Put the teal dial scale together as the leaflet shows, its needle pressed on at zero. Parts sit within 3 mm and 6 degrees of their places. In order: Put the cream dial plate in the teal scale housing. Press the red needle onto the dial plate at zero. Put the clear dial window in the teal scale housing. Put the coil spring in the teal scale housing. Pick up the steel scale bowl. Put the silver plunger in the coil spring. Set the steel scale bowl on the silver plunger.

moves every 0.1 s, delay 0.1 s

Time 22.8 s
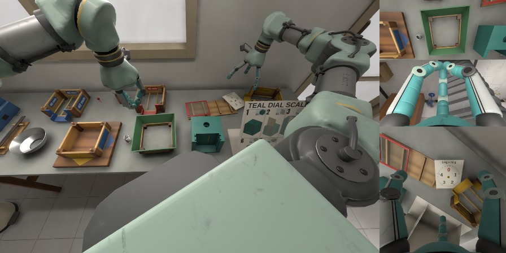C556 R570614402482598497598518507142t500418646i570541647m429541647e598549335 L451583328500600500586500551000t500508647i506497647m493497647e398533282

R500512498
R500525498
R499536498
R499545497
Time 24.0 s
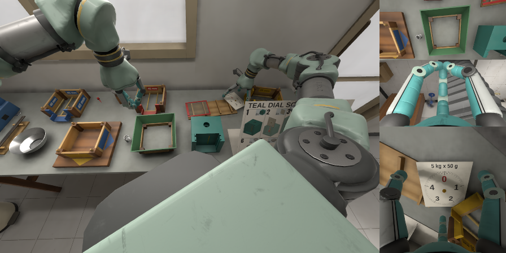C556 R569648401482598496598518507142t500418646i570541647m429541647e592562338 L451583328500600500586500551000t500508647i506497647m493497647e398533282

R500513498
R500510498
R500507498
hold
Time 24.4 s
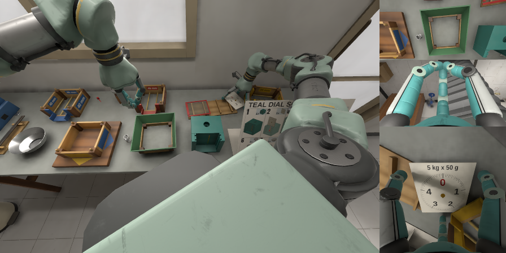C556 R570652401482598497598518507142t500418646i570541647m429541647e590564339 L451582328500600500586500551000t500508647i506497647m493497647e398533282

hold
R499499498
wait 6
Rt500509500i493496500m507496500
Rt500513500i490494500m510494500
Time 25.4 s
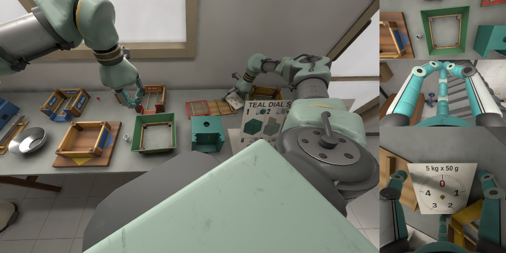C556 R569653401482598497598518507142t500418646i571541647m429541647e590564339 L451582328500600500586500551000t500508647i506497647m493497647e398533282

Rt500511500i490494500m509494500
Rt500508500i490495500m509495500
Rt500495500i500499500m502499500
Rt500500501i494496502m504498501
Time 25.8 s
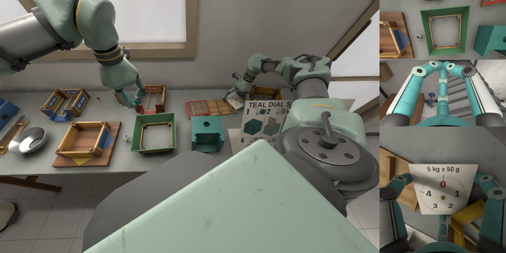C556 R570653401482598497598518507126t500429646i563537646m439535647e590564339 L451582328500600500586500551000t500508647i506497647m493497647e398533282

Rt500506502i488492503m510495502
Rt500511502i483490503m515492502
Rt500510502
Rt500510502
hold
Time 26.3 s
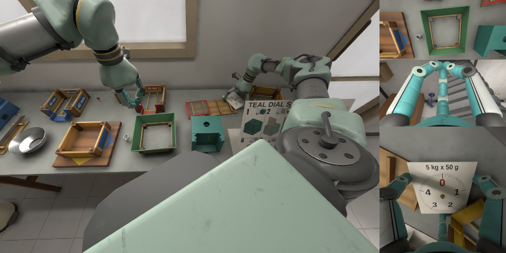C556 R570653401482598497598518507123t500428647i561535647m443533648e590564339 L451582328500600500586500551000t500508647i506497647m493497647e398533282

Rm512493501
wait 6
R498498498
R495497497
R491496497i486490502m511493502
R487496496
R485495496
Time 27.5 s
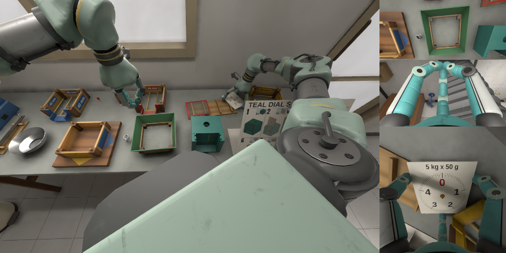C556 R568652401482598497598518507123t500428647i560535647m443532648e590564339 L451582328500600500586500551000t500508647i506497647m493497647e398533282

R483494496
R483493496
R482491496500499500500
R483489495500498500500
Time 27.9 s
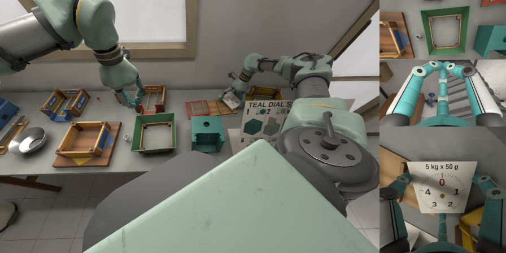C556 R563651400482598497598518507123t500428647i560535647m443532648e590563339 L451582328500600500586500551000t500508647i506497647m493497647e398533282

R485487495501495499500
R487488494501490499500
R489491493502486498500i487489502m511494501
R491494492502481498500
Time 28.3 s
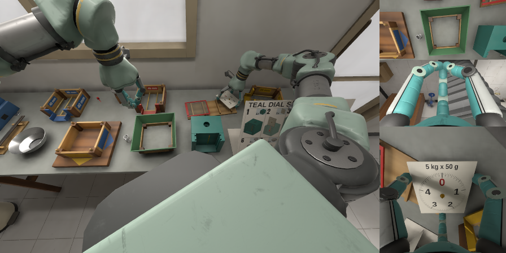C556 R558648399483599496598517513123t500428647i560535647m443532648e590561339 L451582328500600500586500551000t500508647i506497647m493497647e398533282

R491496491503478498500
R492497491503477497500
R492498490503477497500
R493498490503477497500
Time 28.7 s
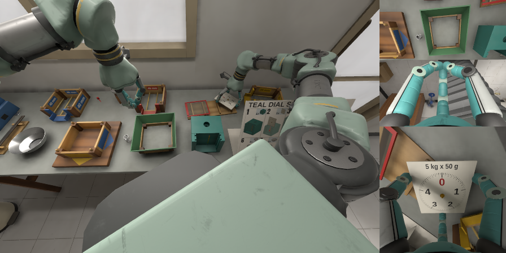C556 R556648397487599496592514536123t500427647i561534647m443532648e590561339 L451582328500600500586500551000t500508647i506497647m493497647e398533282

R492498491503476497500
R492498491502476497500
R492498491502476497500
R492498491503476497500
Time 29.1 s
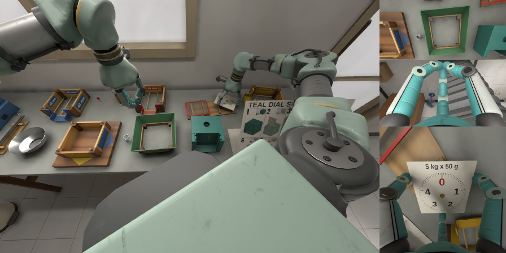C556 R554648394492600495580510559123t500427647i561534647m443532648e590561339 L451582328500600500586500551000t500508647i506497647m493497647e398533282

R492498490503476497500
R493498490503476497500e498498501
R493498490503477497500e498498501
R493498491503477497500e498498501
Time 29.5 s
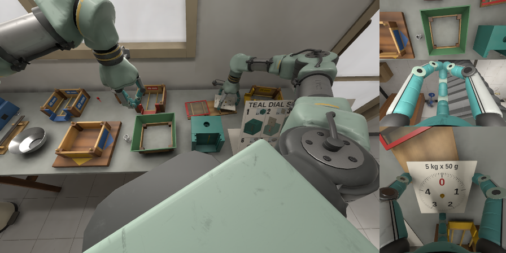C556 R551648392496600497562505578123t500427647i561534647m443532648e590561339 L451582328500600500586500551000t500508647i506497647m493497647e398533282

R493498491502478497500e497500502
R494501492502481498500e497502502
R495503493501485498500
R496505495501490499500
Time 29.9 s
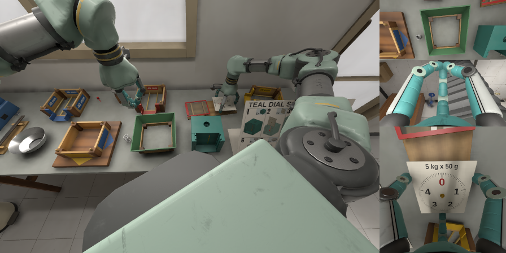C556 R550648390499600499542501591123t500427647i561534647m443532648e591560339 L451582328500600500586500551000t500508647i506497647m493497647e398533282

R498506497
R499504498
hold
R500500498
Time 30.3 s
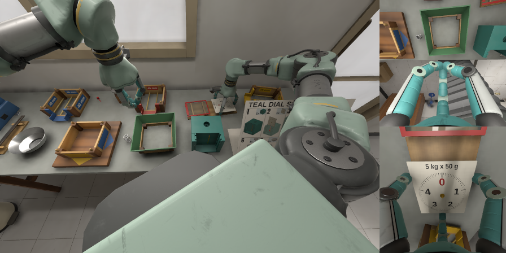C556 R549650389500600500536500593123t500427647i561534647m443532648e590561339 L451582328500600500586500551000t500508647i506497647m493497647e398533282

Rt501511502i487489502m509493501
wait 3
Lm505504497
hold
hold
Rt500506502i493494502m505497501
Rt500499500i500500501m500500501
Rt500499500i501501500m499501500
Rt500497500i502501500m498501500
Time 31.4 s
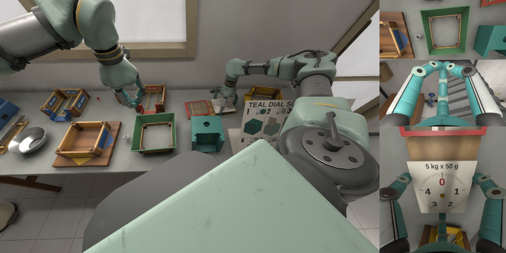C556 R549650389500600500536500593125t500427648i562535647m442532648e590561339 L451582328500600500586500551000t500508647i506497647m493497647e398533282

Rt500496500i502501500m497502500
Rt500493499i506503500m492505500
R499498499t500493499i507504500m490506499
Rt500496500m492505499 Lm505503497
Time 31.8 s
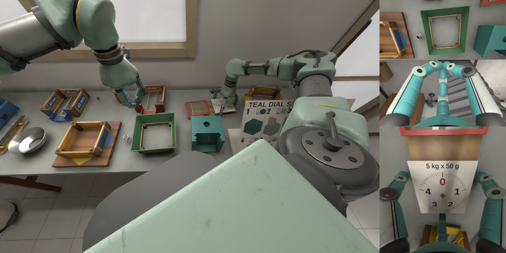C556 R549650389500600499536501593139t500420647i568539647m436536648e590561339 L451582328500600500586500551000t500508647i506497647m493497647e398533282

Rt500499500
Rm498502499
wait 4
R499498498501500499500
R498496498501500497500
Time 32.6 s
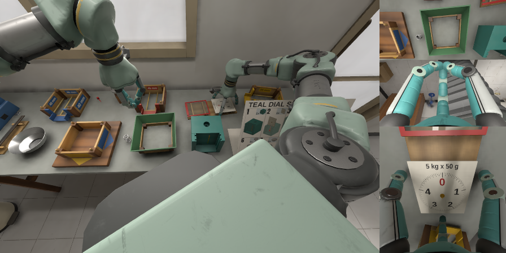C556 R549650389500600499536501593142t500418647i571541647m429541647e590561339 L451582328500600500586500551000t500508647i506497647m493497647e398533282

R497495498502500493500
R494492498502500487500
R492490497503500482500
R490489496503500478500
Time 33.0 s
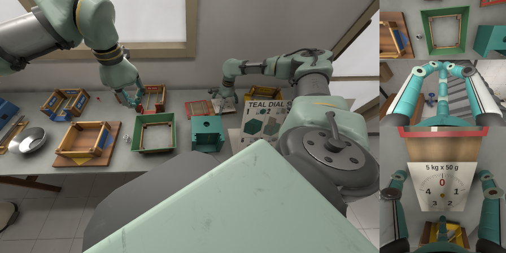C556 R548649389508600501536496593142t500418647i571541647m429541647e588560341 L451582328500600500586500551000t500508647i506497647m493497647e398533282

R489489497504500476500
R489490497504499475500
R488491497505499474500
R488493497504499474500
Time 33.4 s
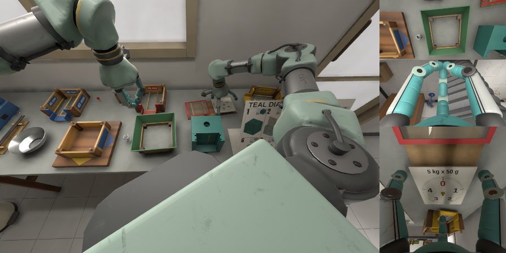C556 R546646388533594505533484593142t500418647i571541647m429541647e578559346 L451582328500600500586500551000t500508647i506497647m493497647e398533282

R488496496504500475500
R488497496504500476500
R489498497504500479500
R491498497503500483500
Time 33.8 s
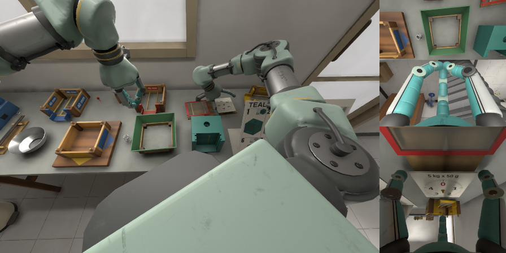C556 R543645388557581509527471592142t500418647i571541647m429541647e563559351 L451582328500600500586500551000t500508647i506497647m493497647e398532282

R494498498502500489500
hold
hold
hold
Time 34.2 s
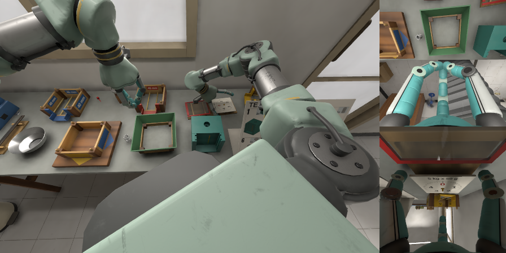C556 R541645388567574511523466591142t500418647i571541647m429541647e553561353 L451582328500600500586500551000t500508647i506497647m493497647e399532282

hold
hold
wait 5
Rt500509500i492496500m507496500
Rt500512500i489494500m510494500
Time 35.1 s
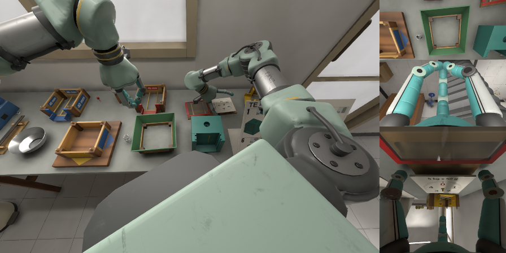C556 R541645387567573511523466591142t500418647i571541647m429541647e553561353 L451582328500600500586500551000t500508647i506497647m493497647e399532282

Rt500511500m510494500
Rt500508499i492495499m509495499
Rt500494500i502501500m510495500
Rm510494500
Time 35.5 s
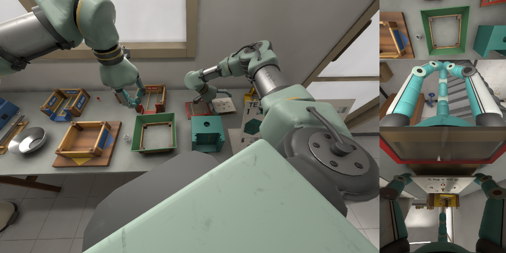C556 R541645387567573511523466591124t500429646i562537646m442534647e553561353 L451582328500600500586500551000t500508647i506497647m493497647e399532282

Rm510494500
Ri501500500m510494500
Rt500507501i496497501m502499500
Rt500516502i486491503m509495500
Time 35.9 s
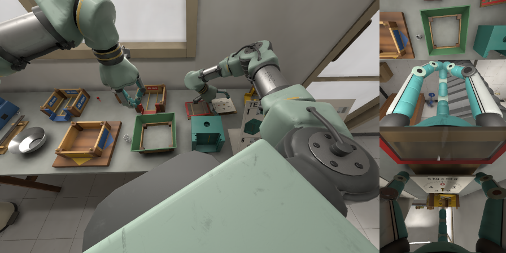C556 R541645387567573511523466591121t500422647i564538647m454527647e553561353 L451582328500600500586500551000t500508647i506497647m493497647e399532282

Rt500510500i494497500m504497500
Rt500502500i500499500m501499500
Rt500508501i492491502m507496499
Rt500515502i481485503m515491497
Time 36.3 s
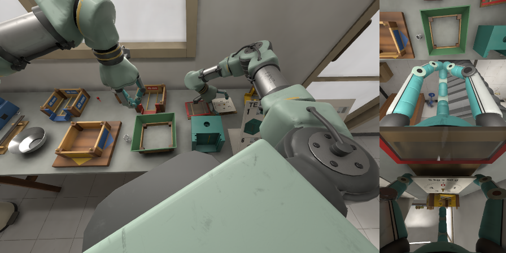C556 R541645387567573511523466591111t500429647i561538647m459524647e553561353 L451582328500600500586500551000t500508647i506497647m493497647e399532282

Rt500520501i475483502m519489495
Ri477482502
Rt500524500i476476499m511494497
Ri478473499
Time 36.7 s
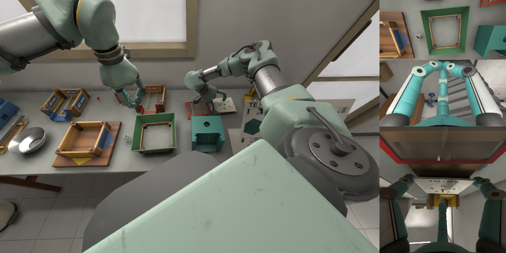C556 R541645387567573511523466591094t500432647i556541647m476514643e553561353 L451582328500600500586500551000t500508647i506497647m493497647e399532282

Ri480472499m504498500
hold
Ri481470500
hold
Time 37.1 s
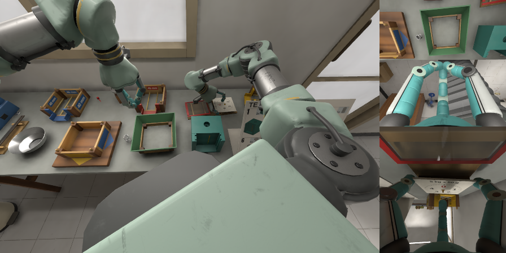C556 R541645387567573510523466591089t500434647i556542646m482510642e553561353 L451582328500600500586500551000t500508647i506497647m493497647e399532282

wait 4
R500494498i481470500
R500489498
R499479498501500501500
R497471499501501502500
